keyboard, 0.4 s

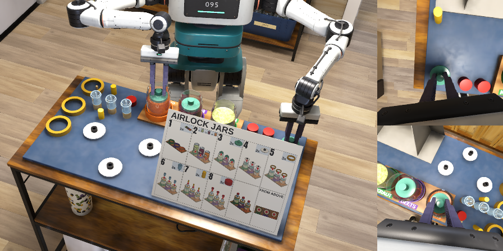R -63 1180 1276, -2 95 -31, -100 0 7, 29. L 420 1275 1138, 0 100 1, -100 0 8, 22. Base. Camera 1318, 3 73 68, 100 -4 0

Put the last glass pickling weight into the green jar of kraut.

R> a1 r29 L> a7 r36 w1 x10
